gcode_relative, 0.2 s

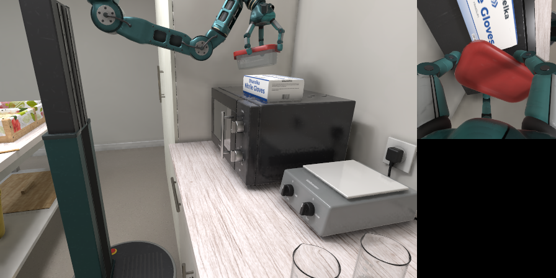R 632 -120 425, 7 -16 -98, -66 74 -17, 107, tips 0 -60 154, 55 32 152, -54 31 152. Camera 206 -1026 403, 21 92 -32, 97 -23 0

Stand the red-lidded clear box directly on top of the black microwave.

G91 G1 X34.8 Y20.1 Z-17.4 A3.9 B2.2 C5.4 S92.3
